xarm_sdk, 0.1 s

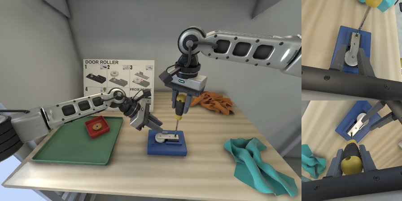R 441 -170 213, 0 0 -100, 74 67 0, 33. L 469 -106 100, -17 -75 -64, -98 22 0, 25. Base. Head -9 34. Camera 127 -14 470, 81 -13 -57, -16 -99 0
right.set_servo_cartesian([441.3, -169.6, 212.9, 179.7, 0.1, 132.3])
right.set_gripper_position(254)
left.set_servo_cartesian([468.6, -105.8, 99.8, 179.9, -50.1, -102.3])
left.set_gripper_position(194)
base.move(0.0, 0.0, 0.0)
head.move(-9.4, 34.5)

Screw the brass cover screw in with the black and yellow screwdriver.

right.set_servo_cartesian([441.3, -169.6, 216.9, 179.7, 0.1, 134.3])
right.set_gripper_position(177)
left.set_servo_cartesian([469.3, -106.0, 99.3, 179.8, -50.1, -102.3])
head.move(-9.2, 34.4)
